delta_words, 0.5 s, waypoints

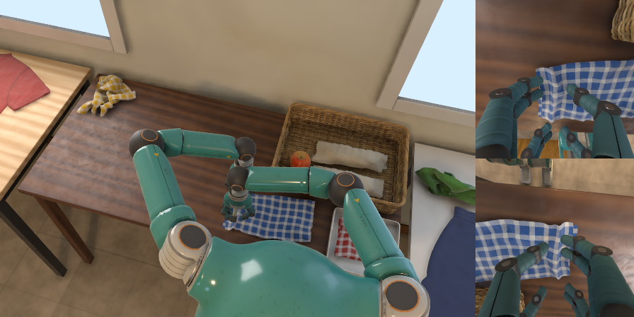R 18 1227 641, 0 100 1, -99 0 14, 18, tips 0 -18 145, 12 17 147, -12 17 147. L 36 1225 743, 1 100 0, 97 -1 -25, 36, tips 0 27 145, 12 -26 146, -12 -26 146. Base. Camera 2050, 1 81 58, 100 -2 0

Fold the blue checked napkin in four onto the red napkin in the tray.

R right 43 up 7 away 6 ccw 18 open 1t500500500i500500500m500500500 L right 14 up 14 near 6 tipaway 0 open 1t500500500i500500500m500500500 B500500500
